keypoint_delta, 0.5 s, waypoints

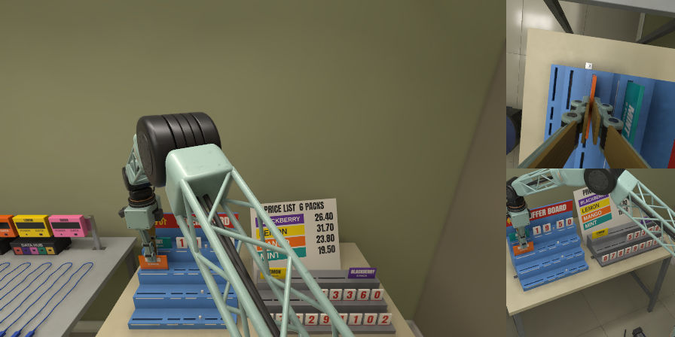R -398 638 738, 0 100 0, 0 0 100, 4. Base. Camera 858, 0 34 94, 100 0 0

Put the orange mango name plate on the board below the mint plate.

R501511501501501504501501495 B500500500
